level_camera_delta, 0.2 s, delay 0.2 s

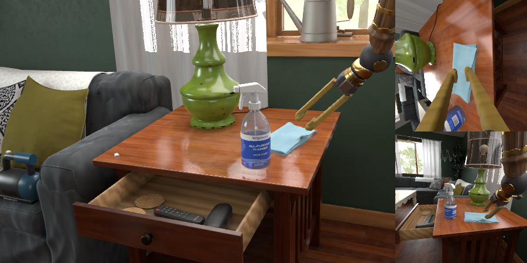R 350 478 1426, -56 72 40, 70 68 -24, 26. Camera 1188, -2 33 94, 100 7 0

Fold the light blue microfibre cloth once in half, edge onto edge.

R503483514502477474503
